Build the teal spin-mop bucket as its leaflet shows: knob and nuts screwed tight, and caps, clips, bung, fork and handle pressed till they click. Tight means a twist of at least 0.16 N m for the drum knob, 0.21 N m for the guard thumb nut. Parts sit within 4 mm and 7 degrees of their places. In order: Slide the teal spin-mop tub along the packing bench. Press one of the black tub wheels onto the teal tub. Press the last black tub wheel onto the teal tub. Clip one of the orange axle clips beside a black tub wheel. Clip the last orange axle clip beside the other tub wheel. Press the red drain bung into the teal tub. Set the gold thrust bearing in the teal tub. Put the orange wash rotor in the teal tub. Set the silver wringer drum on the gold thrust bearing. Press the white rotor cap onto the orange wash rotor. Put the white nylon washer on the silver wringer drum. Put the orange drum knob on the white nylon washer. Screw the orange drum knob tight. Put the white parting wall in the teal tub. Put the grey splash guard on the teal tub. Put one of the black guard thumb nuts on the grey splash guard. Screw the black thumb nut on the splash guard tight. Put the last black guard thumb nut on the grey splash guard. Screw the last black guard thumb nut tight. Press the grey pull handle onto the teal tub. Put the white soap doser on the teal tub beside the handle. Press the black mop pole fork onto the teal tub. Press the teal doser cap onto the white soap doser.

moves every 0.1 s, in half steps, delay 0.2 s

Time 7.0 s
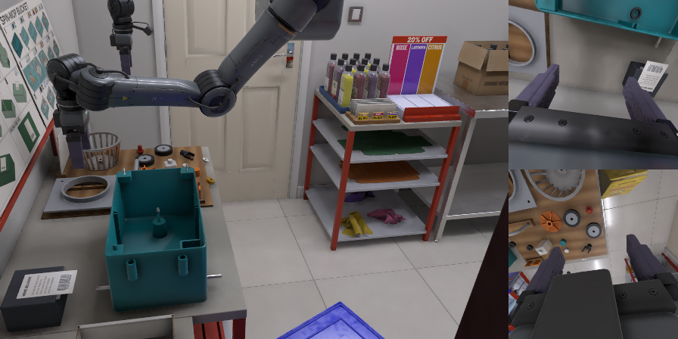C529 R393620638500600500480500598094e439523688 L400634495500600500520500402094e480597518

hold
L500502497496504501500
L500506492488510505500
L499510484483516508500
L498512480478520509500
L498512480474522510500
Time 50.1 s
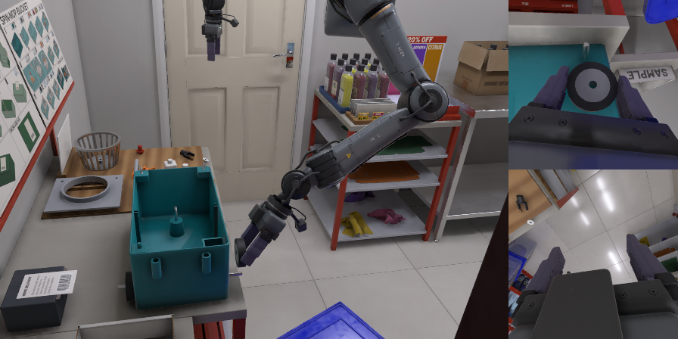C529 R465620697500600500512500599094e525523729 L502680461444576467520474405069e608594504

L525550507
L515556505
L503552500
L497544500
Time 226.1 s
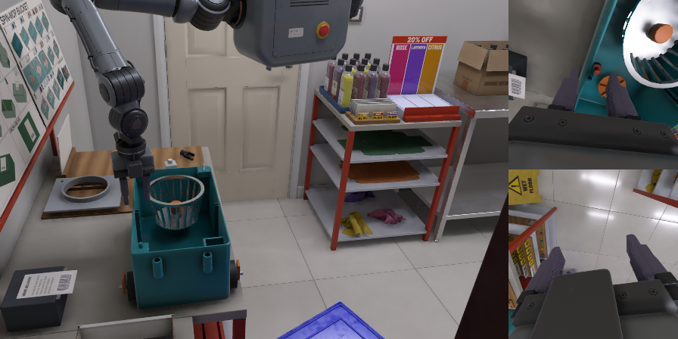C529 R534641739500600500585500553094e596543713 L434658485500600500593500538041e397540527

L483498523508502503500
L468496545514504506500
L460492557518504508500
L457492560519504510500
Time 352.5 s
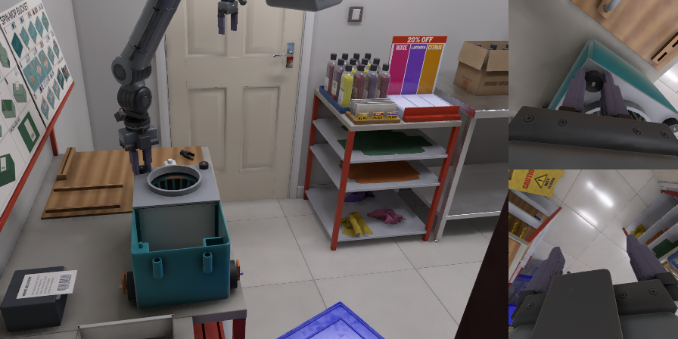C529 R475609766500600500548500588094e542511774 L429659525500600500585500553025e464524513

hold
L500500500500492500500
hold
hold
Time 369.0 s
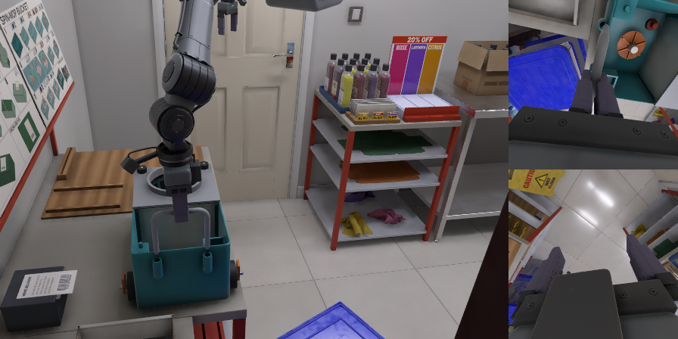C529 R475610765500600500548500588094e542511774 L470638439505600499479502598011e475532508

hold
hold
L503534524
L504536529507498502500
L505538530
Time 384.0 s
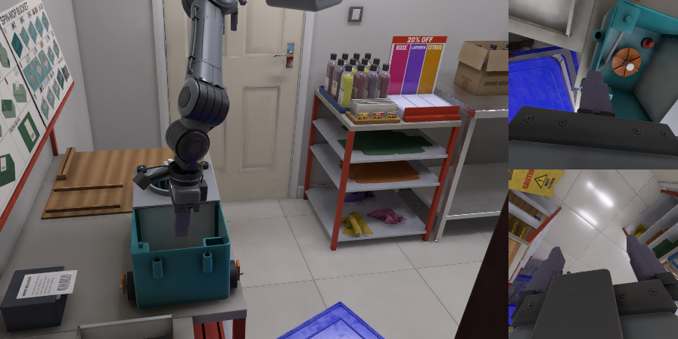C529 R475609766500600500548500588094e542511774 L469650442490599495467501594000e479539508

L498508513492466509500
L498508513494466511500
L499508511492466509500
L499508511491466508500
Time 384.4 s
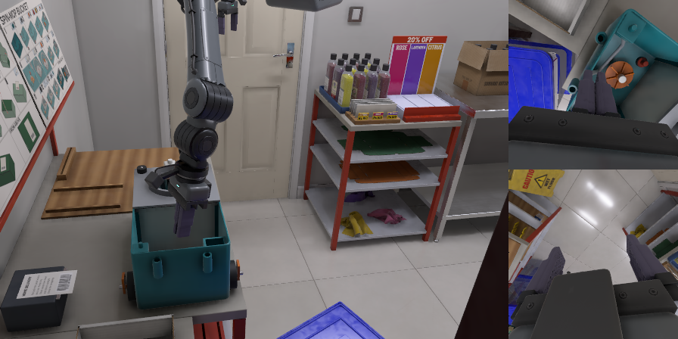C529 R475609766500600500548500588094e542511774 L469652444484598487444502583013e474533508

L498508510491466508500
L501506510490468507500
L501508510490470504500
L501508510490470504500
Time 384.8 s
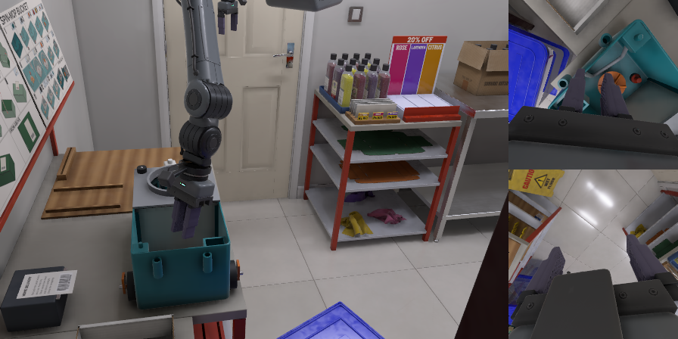C529 R475609766500600500548500588094e542511774 L469654447482595475424503565026e471528509

L501508510490470507500
L502506509490468504500
L502506509490468504500
L501506510489470502500
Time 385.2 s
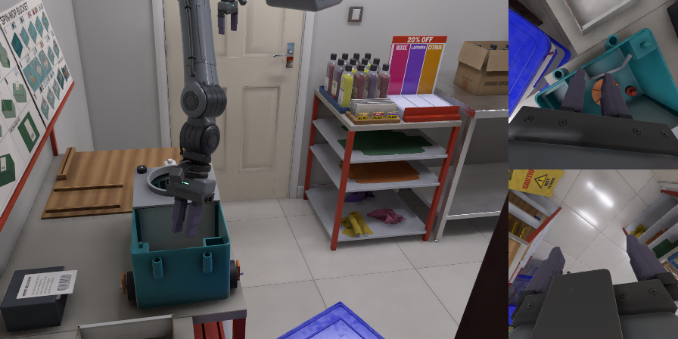C529 R475609766500600500548500588094e542511774 L469655449486592464411503545026e470525509

L505510512489470502500
L504510510489470499500
L505510509489468499500
L504508510489468499500
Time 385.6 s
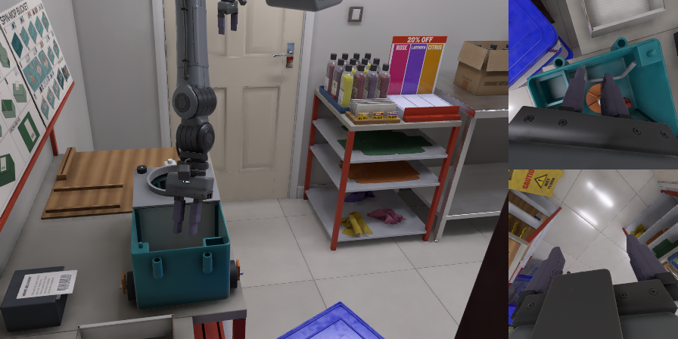C529 R475609766500600500548500588094e542511774 L470657451494589454403504522026e469524510

L506508513489470499500
L504510513489470499500
L504518510489472499500
L504528507490476498500
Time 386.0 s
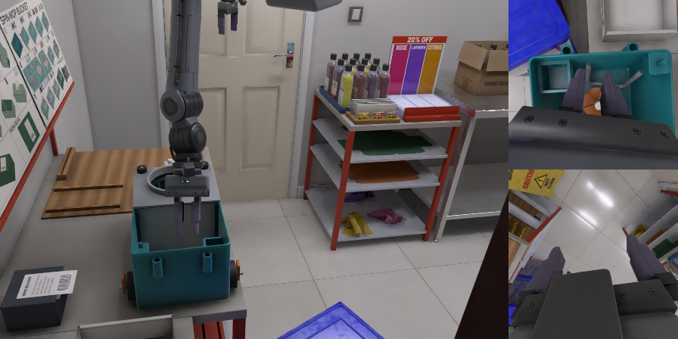C529 R475609766500600500548500588094e542511774 L471659454506584446400505498026e468526510

L503538506494484500500
L501542504497490500500
L500540503
L499536501
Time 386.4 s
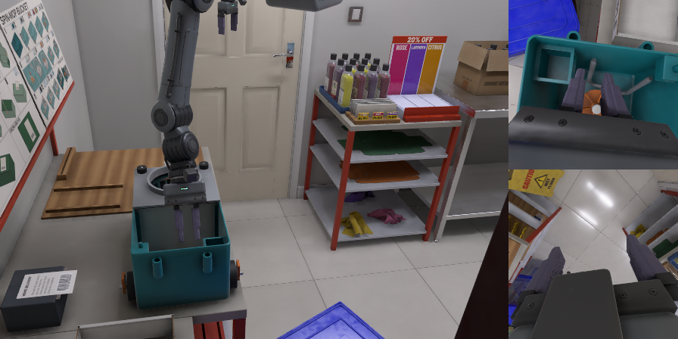C529 R475609766500600500548500588094e542511774 L472666455515581443402505482026e468534511

L500520500
L500506500
hold
hold
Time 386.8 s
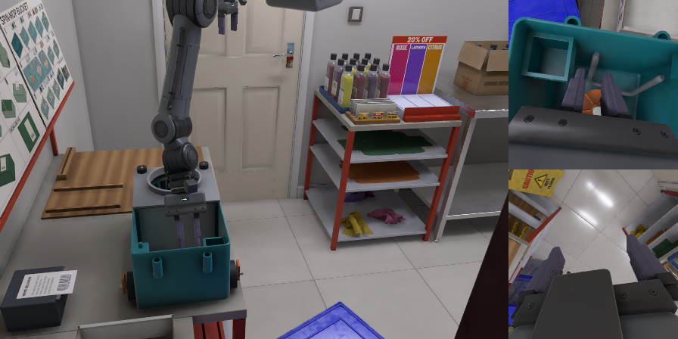C529 R475609766500600500548500588094e542511774 L472672456516581443402505480026e469543513

hold
hold
L505518488
L510538478500502500500
L511542479
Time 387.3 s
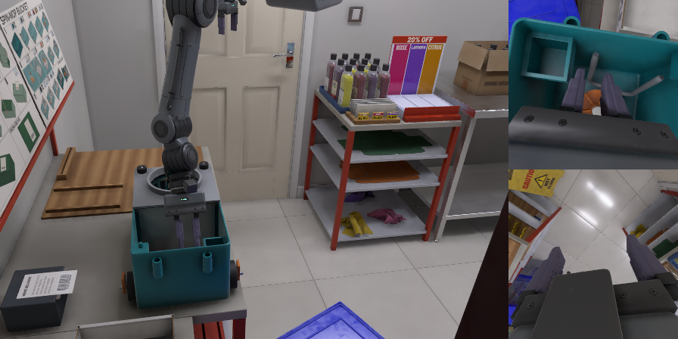C529 R475609766500600500548500588094e542511774 L471672455515581443402505481026e469543513

L505534482
L502530482
L504528483499502501474
L502518490
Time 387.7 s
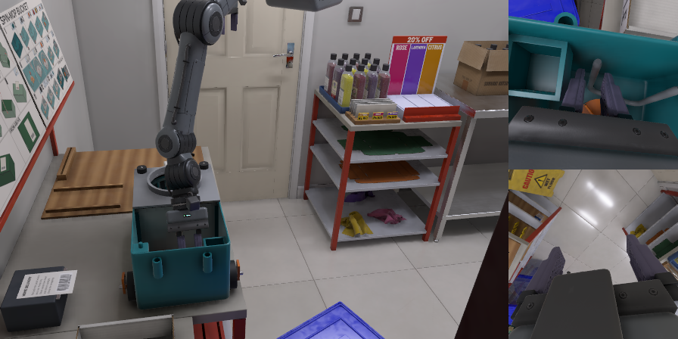C529 R475609766500600500548500588094e542511774 L473681450515581443402505481026e472553516

L500506497500500500500
hold
hold
hold
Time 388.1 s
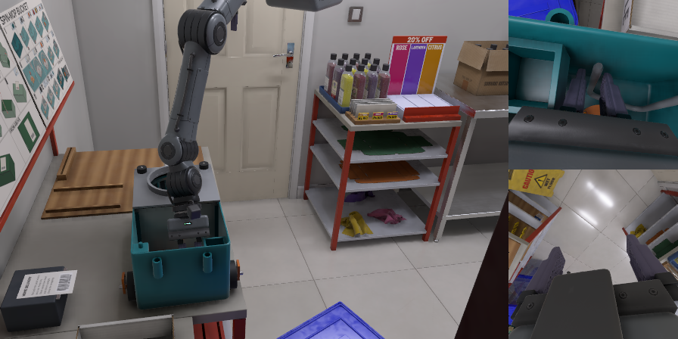C529 R475609766500600500548500588094e542511774 L474684448515581443402505482017e474559518

hold
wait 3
L499496501497500500500
L500492503493498498500
L499490501490496498500
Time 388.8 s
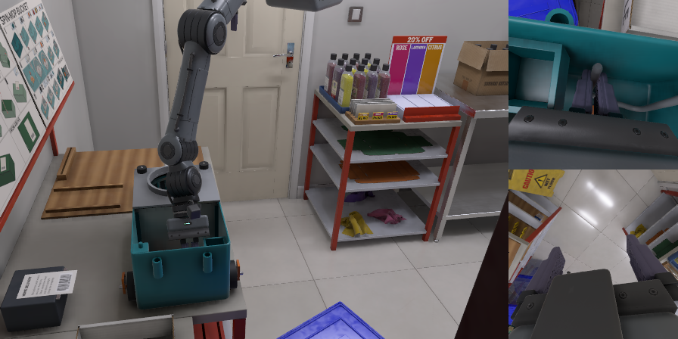C529 R475609766500600500548500588094e542511774 L474684449515581443402505482010e474559518

L499490501490496498500
L500492503490498498500
L498492504489498497500
L498490504490500498500
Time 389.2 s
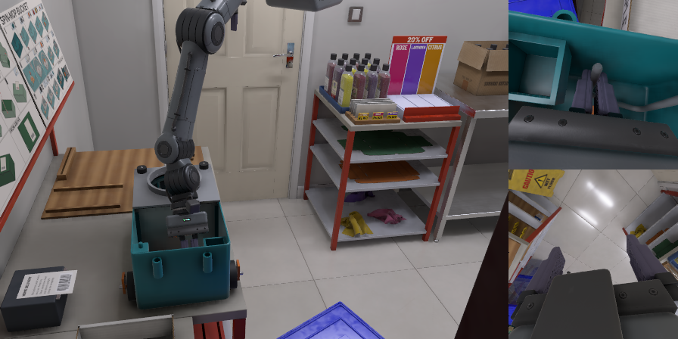C529 R475609766500600500548500588094e542511774 L473682449517576437402505479010e473559518

L499488501490502498500
L500486497492506497500
L499486501493508498500
L497486500494508500500
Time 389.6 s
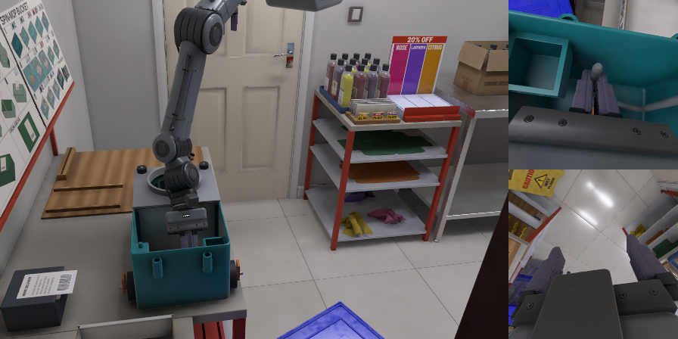C529 R475609766500600500548500588094e542511774 L473680450518571432402505480010e472559519

L497486500494510500500
L498478504494510500500
L497470505496510498500
L497460505499508499500
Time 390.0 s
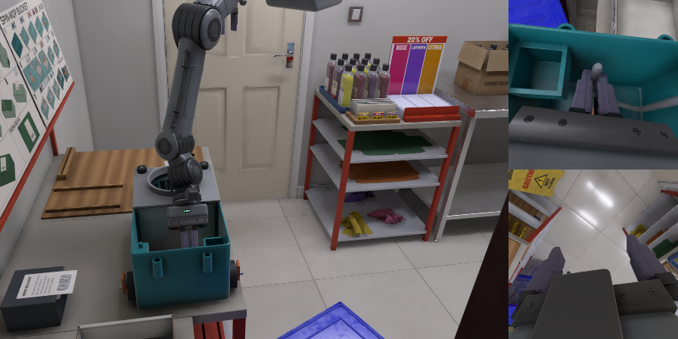C529 R475609766500600500548500588094e542511774 L473676450513567427401505487010e471556518

L497452505500506500500
L500444503500502500500
L501436501
L500426500
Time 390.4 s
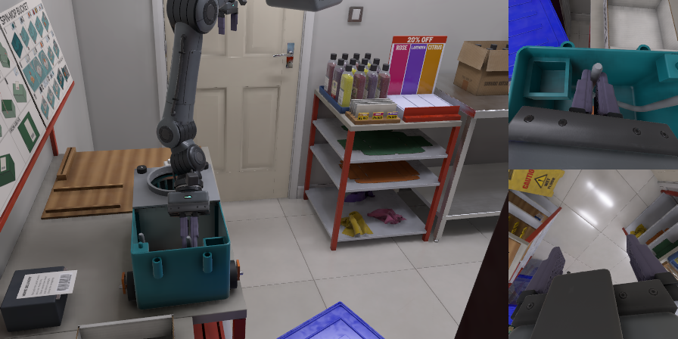C529 R475609766500600500548500588094e542511774 L472667451509566426400505492010e469546514

L500420497501498501500
L501420499
L500422500
L500434500
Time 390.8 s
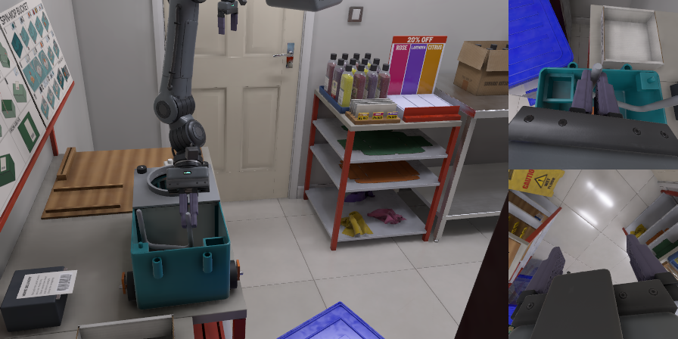C529 R475609766500600500548500588094e542511774 L472650451510567426400505491010e467529511

L501452499
L501476499
L500492500
hold
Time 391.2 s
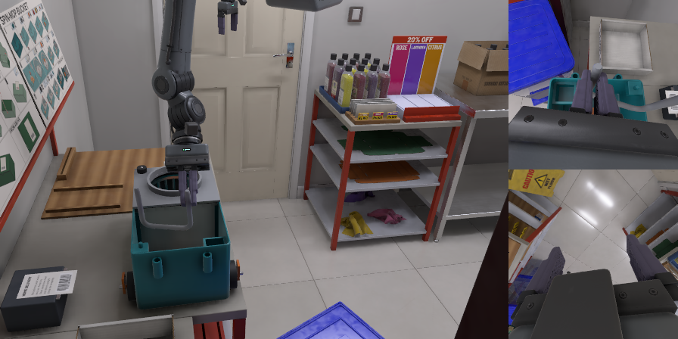C529 R475609766500600500548500588094e542511774 L472637451510567426401505491010e467514511

hold
L500486500
L500472500
L500476500e507476499
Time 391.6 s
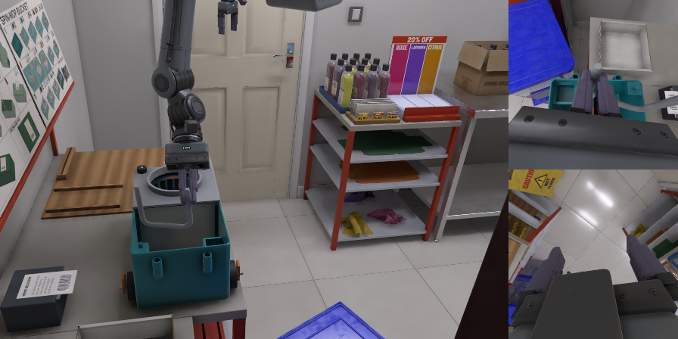C529 R475609766500600500548500588094e542511774 L472636452510567426401505491010e467513511

hold
hold
hold
hold
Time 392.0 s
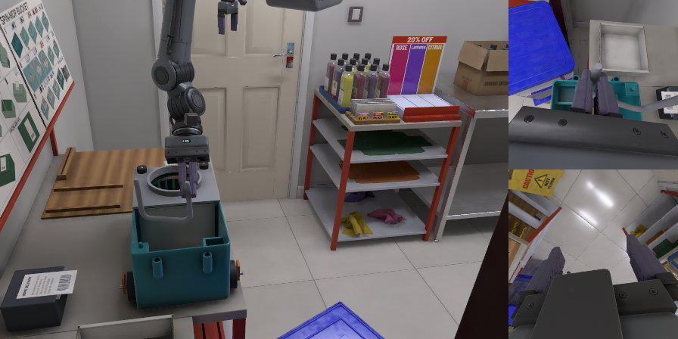C529 R475609766500600500548500588094e542511774 L472632452510567426401505491010e468509511

B501509500
B504524500
B507538500
B509548500
B509551499
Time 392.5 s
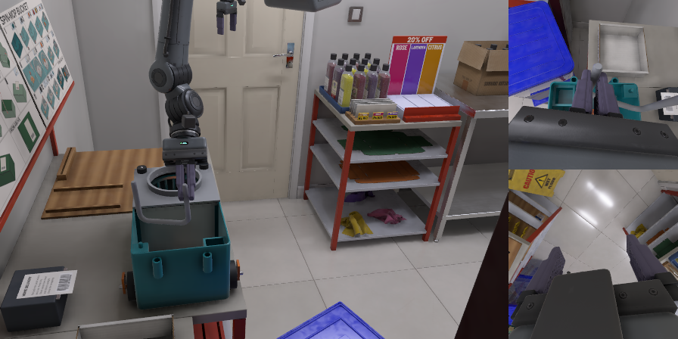C529 R473609763500600500548500588094e539511771 L470633448510567426401505491010e465509507

B508547499
B507537500
B504523500
hold
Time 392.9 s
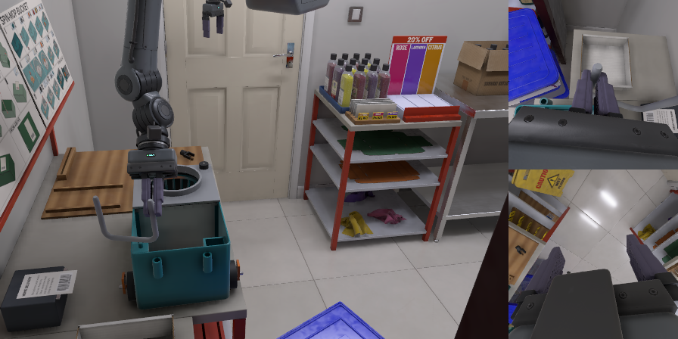C529 R459609746500600500548500588094e526511754 L455632431510567426401505491010e451509490

hold
hold
hold
hold
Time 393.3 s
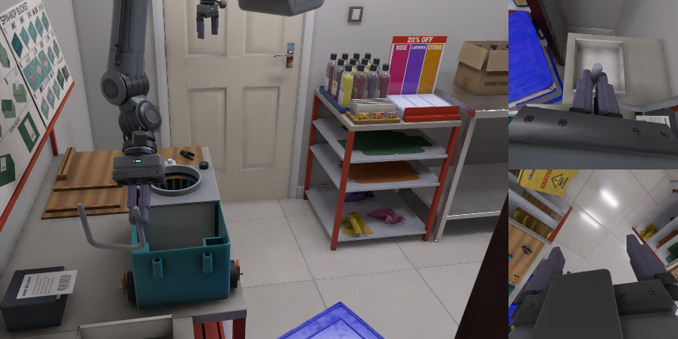C529 R455609741500600500548500588094e522511749 L452633426510567426401505491010e447509485

hold
R500502500 L500502500
R500512500e500512500 L500512500e500512500
R500530500e500530500 L500530500e500530500
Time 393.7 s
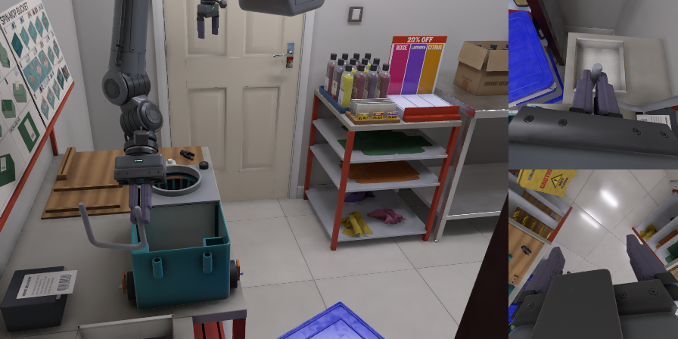C529 R455609741500600500548500588094e522511749 L452632427510567426400505491010e448509486

R501544499e500542500 L500542500e500542500
R500548500e500546500 L500548500e500548500
R500546500e500546500 L500546500e500546500
R500538500e500542500 L500538500e500538500
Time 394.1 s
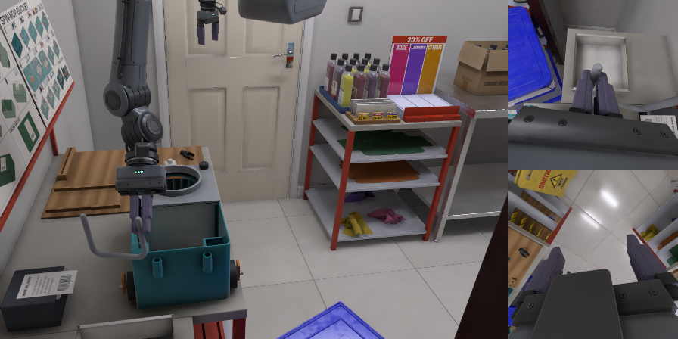C529 R455617741500600500548500588094e522517749 L452640427510567426400505491010e447516486

R500524500e503528500 L500524500e500524500
hold
hold
hold
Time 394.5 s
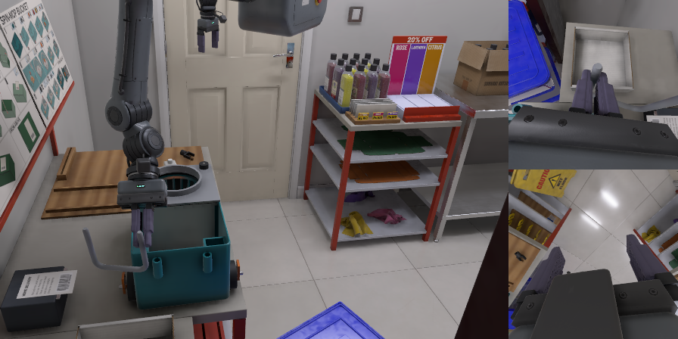C529 R455624741500600500548500588094e522526749 L452647427510567426400505491010e447524486

hold
hold
L490476507503500500500
L478454514508498500500
L463454522514498501500
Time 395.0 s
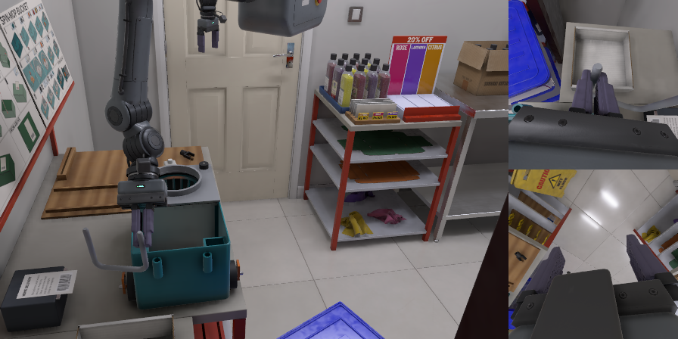C529 R455624741500600500548500588094e522526749 L452647427510567426400505491010e447524486

L454470533520498501500
L444494545525496501500
L432516553530496500500
L426534558533496500500
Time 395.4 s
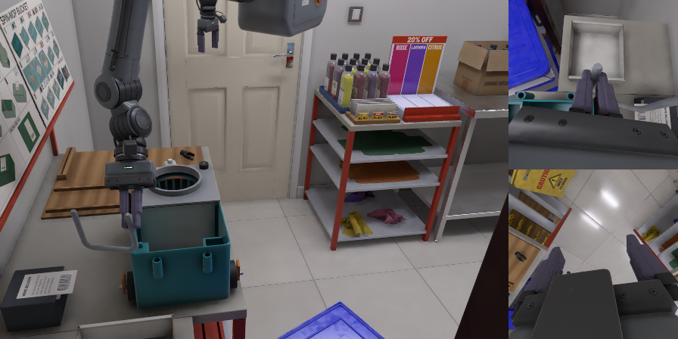C529 R455624741500600500548500588094e522526749 L445638432510574434401505491010e449512487

L426546564535494501500
L427552568537494502500
L427552568537496502500
L432552568535496503500
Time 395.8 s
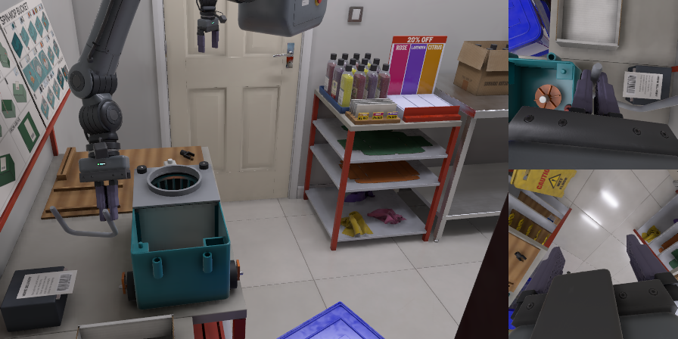C529 R455624741500600500548500588094e522526749 L429645445513588455401508488010e449515487

L438550572535494503500
L446550572537494502500
L452550572538494504500
L458548576537496505500
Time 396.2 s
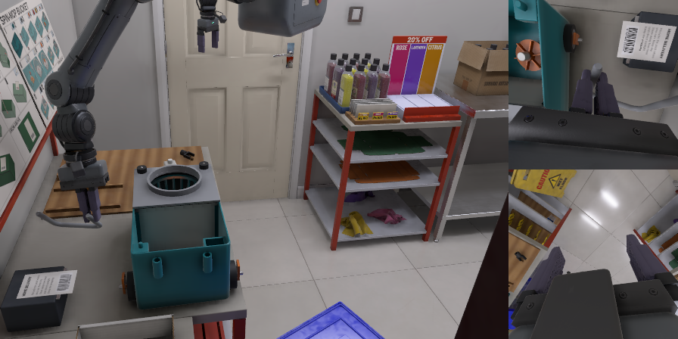C529 R455624741500600500548500588094e522526749 L414657461513597481401510487010e446526486

L462546577535496503500
L470548578535494503500
L479548578535494503500
L484546578535494503500
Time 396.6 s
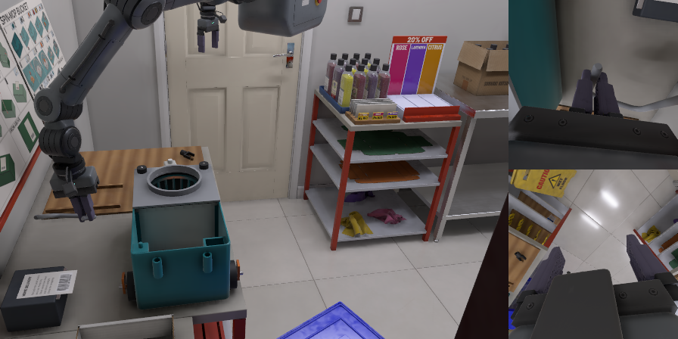C529 R455624741500600500548500588094e522526749 L405667478511599510402512487010e443540487

L486544580537494505500
L490542579537496505500
L493542579534496505500
L500544581534494505500
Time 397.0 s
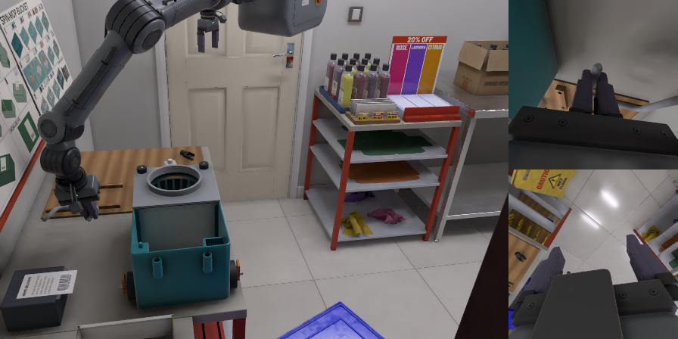C529 R455624741500600500548500588094e522526749 L401678496508592537402514486010e442553491

L504544582537494505500
L507540580534494505500
L509536573531496505500
L505528557525496504500
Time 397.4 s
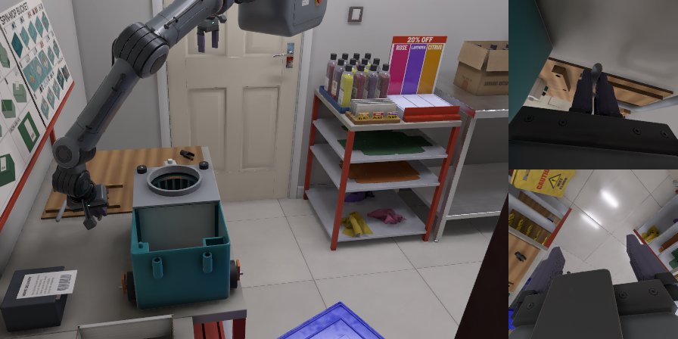C529 R455624741500600500548500588094e522526749 L401687514504579562402515486010e443568496

L503522540518496502500
L502510520
hold
L499500499500500500500
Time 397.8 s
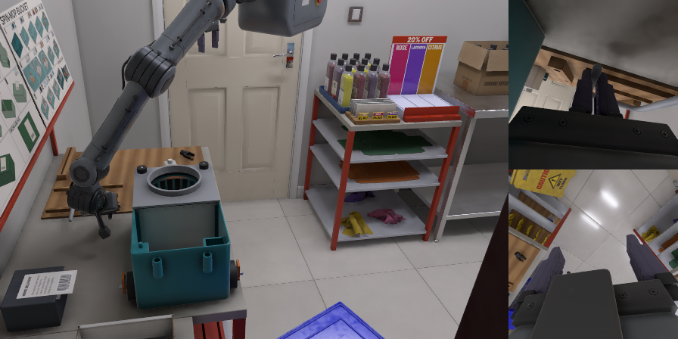C529 R455624741500600500548500588094e522526749 L402694527500565576402516486010e445581504

hold
hold
hold
hold
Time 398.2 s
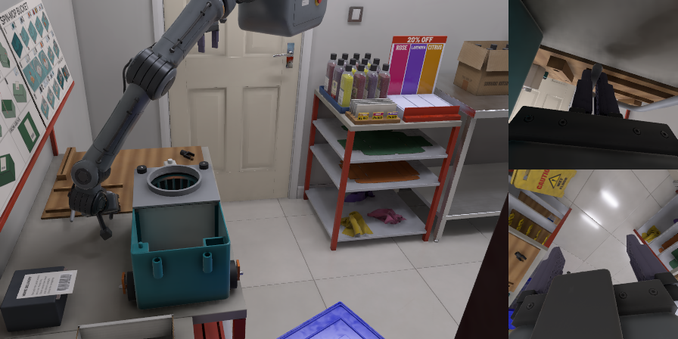C529 R455624741500600500548500588094e522526749 L402694528500565576402516486010e445582504

L500510500
L499520501
L500522503
L499518501499500501500
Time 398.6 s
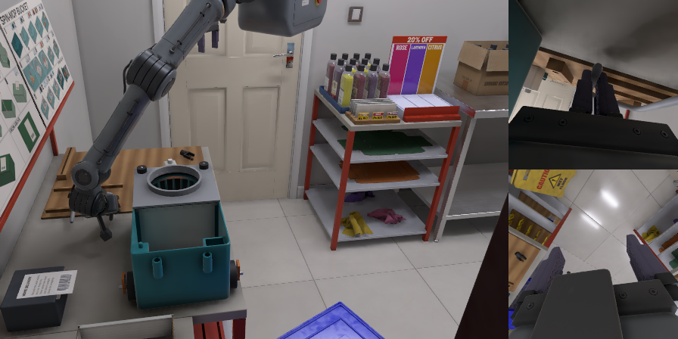C529 R455624741500600500548500588094e522526749 L402696528500565576402516486010e445583505

L499512499
L499510499499500501512e500508506
L500506500500500500500
hold
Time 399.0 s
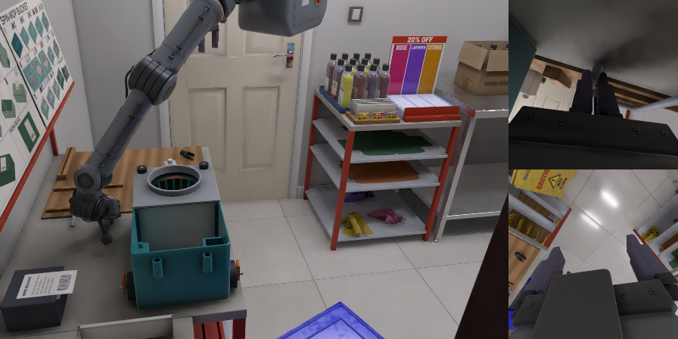C529 R455624741500600500548500588094e522526749 L402699528499565576402515486010e444588510

hold
hold
hold
hold
hold
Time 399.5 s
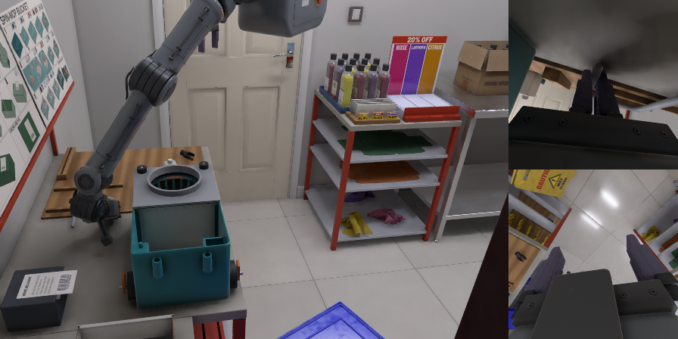C529 R455624741500600500548500588094e522526749 L402700528499565576402515486010e444588511

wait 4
L501500501
hold
hold
hold
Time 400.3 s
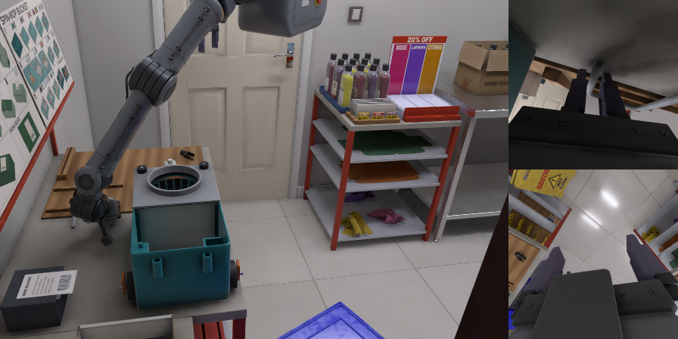C529 R455624741500600500548500588094e522526749 L402700528499565576402515486022e444588511

L499478490
L501454480
L499444474496496501500
L495444486494490503500
